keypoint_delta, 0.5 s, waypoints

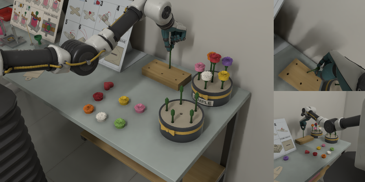R 103 588 1041, 0 100 0, 60 0 80, 1, tips 15 35 125, 16 60 126, 6 43 74, -10 40 66, -22 39 59. Base. Camera 725, -3 61 79, 100 5 0

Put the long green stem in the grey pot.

R500479499503500504498500497t500510497i501491498m500500496r500500495l501500497 B500500500
